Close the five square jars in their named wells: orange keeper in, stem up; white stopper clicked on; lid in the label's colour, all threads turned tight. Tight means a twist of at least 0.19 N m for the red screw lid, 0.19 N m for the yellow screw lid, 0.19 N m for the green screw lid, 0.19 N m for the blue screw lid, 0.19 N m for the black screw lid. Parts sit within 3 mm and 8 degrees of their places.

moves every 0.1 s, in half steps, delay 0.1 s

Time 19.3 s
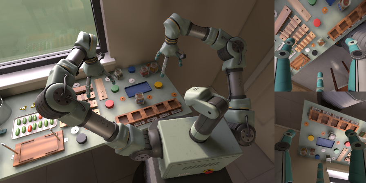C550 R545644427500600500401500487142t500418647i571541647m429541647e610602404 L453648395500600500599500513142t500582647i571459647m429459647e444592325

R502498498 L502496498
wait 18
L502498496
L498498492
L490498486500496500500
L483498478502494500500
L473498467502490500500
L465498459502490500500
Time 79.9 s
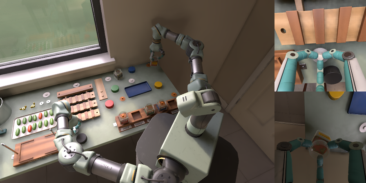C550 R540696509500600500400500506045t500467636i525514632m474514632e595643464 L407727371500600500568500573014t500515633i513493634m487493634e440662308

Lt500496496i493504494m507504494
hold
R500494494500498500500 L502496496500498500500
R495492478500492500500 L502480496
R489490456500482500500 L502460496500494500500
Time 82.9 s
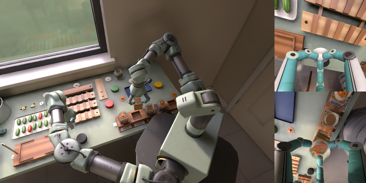C550 R504692396500600501523501403045t500468635i524515633m474514633e545627452 L407708371500600500542500591013t500515632i512493632m488493632e440652308

R497570480500482502500
R500542492
R502518498500496502500 L504496498
R502500498
hold
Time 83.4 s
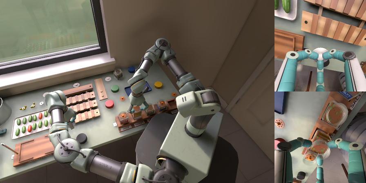C550 R504702394500600501531501405045t500467635i525515633m474514633e541633452 L407708371500600500542500591013t500515632i512493632m488493632e440652308

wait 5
R502498500 L504496498
hold
hold
L504498498
hold
hold
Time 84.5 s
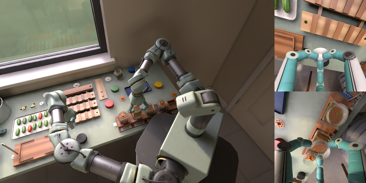C550 R504702394499600501531501405045t500467635i525515633m474514633e541633452 L407708371500600500542500591013t500515632i512493632m488493632e440652308

R502508500
R502522502500498498500
R504534500e492518502
R502536500
R502532498
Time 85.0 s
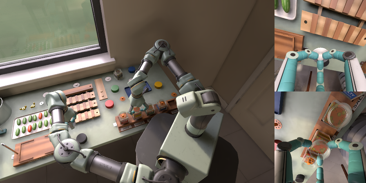C550 R504708394500600501532500405045t500467635i525515633m474514633e540636452 L407708371500600500542500591013t500515632i512493632m488493632e440652308

R502524498i487490493
R502514498
hold
hold
hold
Rt500509495i493495497m509494496
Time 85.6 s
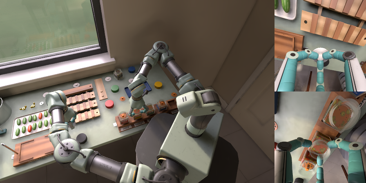C550 R504711394500600501532501405045t500467635i525515633m474514633e539638453 L407708371500600500542500591013t500515632i512493632m488493632e440652308

R502494498t500500501i499500500m501500500
R502490498t500499501i501501500m499501500
R502482498t500497504i502501500m498501500
R502468498t500496504i503502500m497502501
R500452500t500494507i508505508m493504508
R498430506500504500500t500497502i508504508m492504509
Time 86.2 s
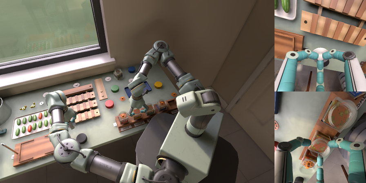C550 R504708394500600501532501405052t500464639i528516634m471516634e540635452 L407708371500600500542500591013t500515632i512493632m488493632e440652308

R490420516500510500500i505503506m496503506
R471450545500518500500
R450494577500522500500i499499500 Li494504496m506505495
R437532602500526500500
R431546610500526500500t500503498i496497495m504497495
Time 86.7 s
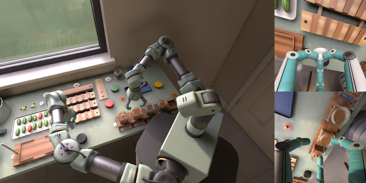C550 R498699403501600500522500402063t500462641i534520641m466520641e546632454 L407708371500600500542500591013t500515632i512493632m488493632e440652308

R431548610500528502500t500513492i489494491m511494491
R433548608500526502500t500512492i490494492m510494492
R437544600502526502500t500508494i491495495m509495495
R444544589502522500500i494497499m506496499
R460542561502516500500i496498500m505497500
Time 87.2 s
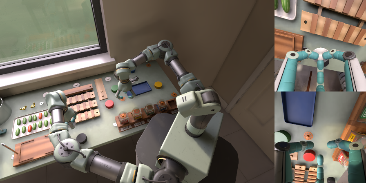C550 R483709427500600499502499400037t500474633i523513632m477514633e545640456 L407708371500600500542500591013t500515632i512493632m488494632e440652308

R477540535500510500500t500502500i496498500m504497500
R492526514500506502500t500505500
Rt500504499i498499499m502499498e494506498
Rt500507497i494496496m507496495
Rt500500499i498499499m502499499
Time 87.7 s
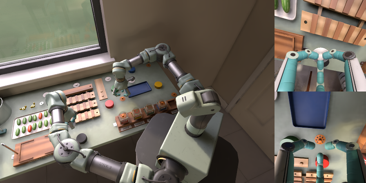C550 R478716434500600499495499400025t500478632i518510631m483510631e544644456 L407708371500600500542500591013t500515632i512493632m488494632e440652308

R500498498t500504498i493496497m507496497
R500502498t500498502i502501502m498501503
R500516498502500500500t500500501m497502502
R500532496t500502502i502501503m498501503
R500544496t500501500i498499500m502499500
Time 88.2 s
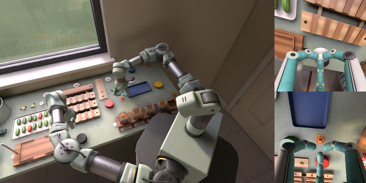C550 R478718434500600500495500400023t500479632i516509632m484509632e543645456 L407708371500600500542500591013t500515632i512493632m488494632e440652308

R500548498t500502501i499499501m501500501
R500542498t500501500
R502530498t500504500i497498500m503498500
R502516498t500505500i496498500m504497500
R502506498i495498500
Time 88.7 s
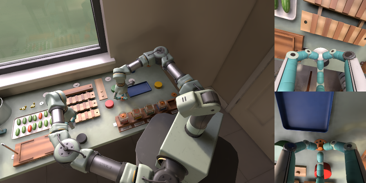C550 R478727434500600500495500400017t500483632i514508633m486508633e542650456 L407708371500600500542500591013t500515632i512493632m488494632e440652308

Rt500504500i496498500m504498500
Rt500504500i496498500m504498500
Rt500499500i499500500m501500500
Rt500501498i496498497m503498497
Rt500504496i493496494m507496494
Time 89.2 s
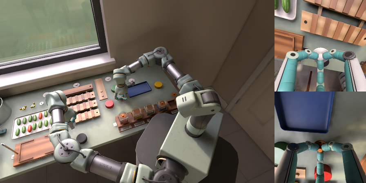C550 R478728434500600500495500400010t500486633i511506633m489506633e542650456 L407708371500600500542500591013t500515632i512493632m488494632e440652308

R502494498t500507496i491495493m509495493 L504496498
R502478498i492495494 L518496500500506500500
R502454498t500505497 L538494503500510500500
R502422498500494500500 L564492506502518500500
R506398490500488500500 L586490508502526500500
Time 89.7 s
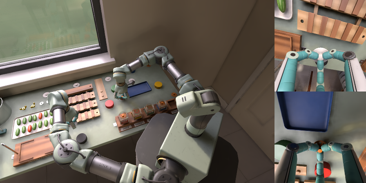C550 R478719434500600500497500400007t500488632i510506632m490505632e543647456 L414708372500600500549500587013t500515632i512493632m488494632e439651306

R523396465502476500500 L608488511500532500500
R544408433500468500500 L624488513500536500500i495504496m506504495
R562430408500462500500 L632486513500538500500
R571446392500458500500 L632486515500538498500
R575458386500458500500 L622488515500536498500
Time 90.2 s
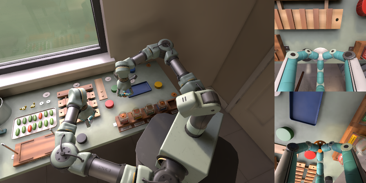C550 R487703420499600501519501402007t500488632i510506632m490505632e547635456 L438706375500600501569500573013t500515632i512494632m488494632e439650304

R575462384500458500500e490466486 L608494513500532498500e507508528
R573466390500460498500 L578508508500526500500
R567470398500462498500 L548520503500518500500
R550490423498470498500 L522518501
R531508451498480500500 L508510498
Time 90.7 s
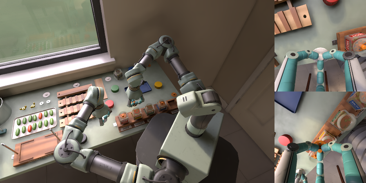C550 R502697397499600501547501412007t500488632i510506632m490505632e544629452 L454708377500600500581500559013t500515632i512494632m488494632e440652308

R517514476498490500500 L502502498500500498500
R508508490
hold
L502496498
hold
hold
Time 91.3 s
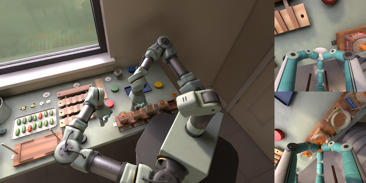C550 R504699394499600500551500414007t500488632i510506632m490505632e542630452 L454708377501600500581499559013t500515632i512494632m488494632e440653308

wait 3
L500498498
hold
hold
R500510496500500498500
R500522496
R502532496
R502532498
R502530498
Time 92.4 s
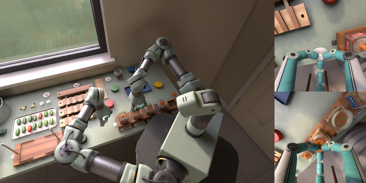C550 R504703394500600500551500414007t500488632i510506632m490505632e541633452 L454708377501600500581499559013t500515632i512494632m488494632e440653308

R502522498
R502512498
hold
R500500498
hold
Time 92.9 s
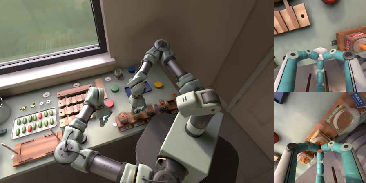C550 R504707394500600500551500414007t500488632i510506632m490505632e540635452 L454708377501600500581499559013t500515632i512494632m488494632e440653308

hold
Rt500504497i495496496m505497496 Lt500495497i495504497m506504497
R502494498t500501499i498498499m502499499
Rt500499500i501500500m499500500
Rt500498500i502501500m498501500
R500494498t500497500i503502500m497502500
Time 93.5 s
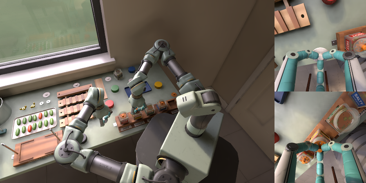C550 R504707394500600500551500414011t500486632i511506632m489506632e540635452 L454708377501600500581499559013t500515632i513494632m488494633e440653308

R500490498t500497500i503502500m497502500
R500476498t500497500
R504458500i502501500m497502500 L504494500
R518442516i502501500 L514476502500502500500
R537436537500498500500t500497500i504502500m496503500 L530454507500506502500
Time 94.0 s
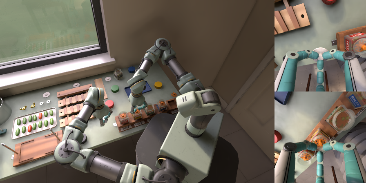C550 R504701395500600500551500414018t500482632i514508632m485508632e542631452 L454707377501600500581499559013t500515632i513494632m488494633e440652309

R562444564t500497501 L568446518500512502500
R580458584t500497501m497502501 L603450531500518500500
R586472590e641500538 L625456537500522500500
R578482584 L625464537500522500500
R558498560 L597484529500518500500
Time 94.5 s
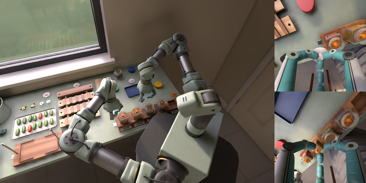C550 R521692413500600499551500414025t500479633i518510632m482511633e570629460 L477697385500600500588500547013t500515632i513494632m488494633e445645320

R535512535502498498500 L564506516500512498500
R516516514 L530514505i494503497m505504496
hold
hold
hold
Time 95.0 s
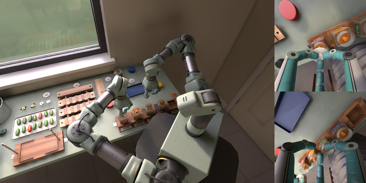C550 R524695417501600500552500415026t500479633i518510632m482511633e577632462 L483699386501600500590499544013t500515632i512494632m488494633e448646325

hold
hold
hold
hold
hold
hold
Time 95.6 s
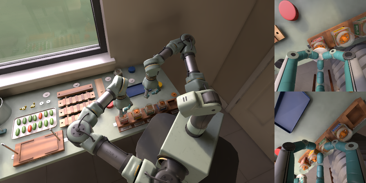C550 R524695417501600500552500415026t500479633i518510632m482511633e577632462 L483699386501600500590499543013t500515632i512494632m488494633e448646325

R500496496 L500498496
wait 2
R500498496 L500508496500500502500
L500518496
R500498496 L500526496502500502500e498526502
L500528498e496532500
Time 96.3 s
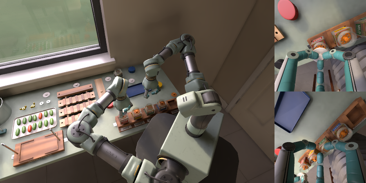C550 R524695417501600500552500415026t500479633i518510632m482511633e576632462 L483702386500600501590500543013t500515632i512494632m488494633e448648325

L500526496
L500520496
L500512496
hold
hold
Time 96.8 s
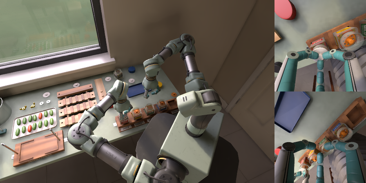C550 R524695417501600500552500415026t500479633i518510632m482511633e576631462 L482706386500600501590500544012t500515632i512494632m488494632e447652325

hold
L500498498
L500504498
L500508498
L500514496
L500518496
L500522496
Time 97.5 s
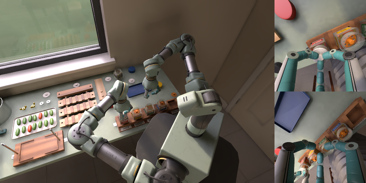C550 R524695416501600500552500415026t500479633i518510632m482511633e576631462 L482706386500600501590500544013t500515632i512494632m488494632e447653325

L500522496
L500524496t500495498i493503496m507503496
L500526496
L500528496
hold
L498528496
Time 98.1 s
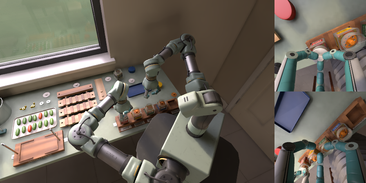C550 R524695416501600500552500415026t500479633i518510632m482511633e576631462 L483707386499600502590500544013t500515630i513493630m488493630e447653325

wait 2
R500502518500506502500 L500518496t500498500i496502499m504502499
R503506542502514502500 L500506496t500500501i499500500m501500500
R506510574504526502500 L500498496t500501500i501499500m499499500
R507512596508534502500 L500488496t500503500i503498500m497498500
R511514612508540504500 L500468496500496500500t500504500
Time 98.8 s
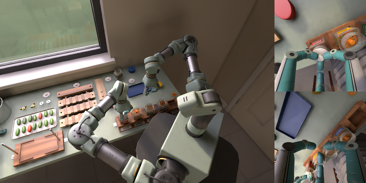C550 R524697428500600502541502409026t500479633i518510632m482511633e584635463 L482707386500600501590500544016t500517630i514492630m486493630e447652325

R513516620510544506500 L500448492500488500500
R513518624510544506500 L493440472500466500500t500502501i502498501m498499501
R513520624510544506500 L481446445500440500500t500502502i503498502m497498502
R511520624508544506500e538522499 L470462423500416498500e470508433
R511518624508544506500 L462480409500404498500m497498502
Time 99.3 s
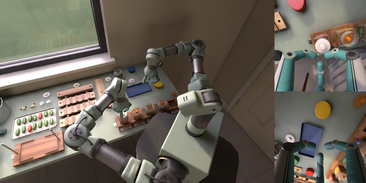C550 R527702458497600509505509401026t500479633i518510632m482511633e597642463 L479696377500600501567499574025t500521632i518490632m483490631e444647318

R511516626508544506500 L463492403498400498500t500501501
R511518626508544508500 L463494401498398498500t500499501m499499501
R513518626508544510500 L463496403498398498500i500500501m501500501
R513518626508544510500 L463496403498396498500t500499500e478532409
R511518624508544510500 L463496401498396500500e482534408
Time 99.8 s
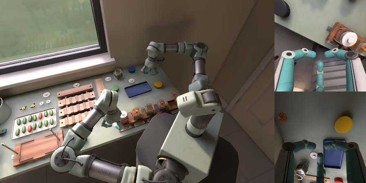C550 R529706487494599514472512405026t500479633i518510632m482511633e602647463 L470695356501600501496499600025t500520633i518490633m482490633e437654299

R511518624508544510500e478504505 L463496401498396500500
R511518624508542510500 L463496401498398500500
R511516624508542512500 L463496403498398498500
R511520622508542512500 L463498403498400498500e503514394
R509520614508540512500 L464500409500404500500e509510398
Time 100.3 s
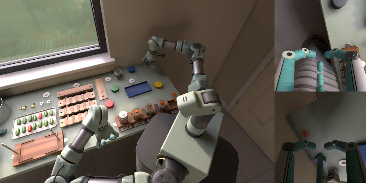C550 R531711512492598520444513418026t500479633i518510632m482511633e597648464 L463695337501600501432501574025t500520633i518490633m482490633e436660276

R504526588506530510500 L474510429500422500500
R503530556504520506500 L483522452498444500500
R499524528 L493520476498468500500
hold
L500502496
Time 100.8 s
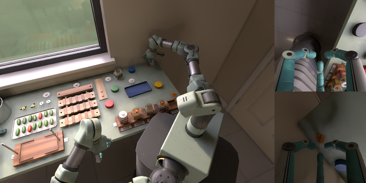C550 R531716525491597523432512427026t500479633i518510632m482511633e590651465 L459698328501600500409501541025t500520633i518490633m482490633e437663265

hold
hold
hold
R500514500
R500530506502502502500t500503500i498499500m503498500
